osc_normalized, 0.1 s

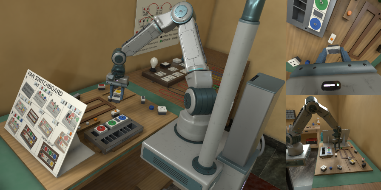R 501 40 950, 0 1 -100, 87 49 0, 44. Base. Camera -273 821 1578, 53 -69 -48, -75 -65 10

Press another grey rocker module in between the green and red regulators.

[-0.075, 0.120, 0.002, 0.005, 0.002, -0.118, 0.38, 0.000, 0.000, 0.000]
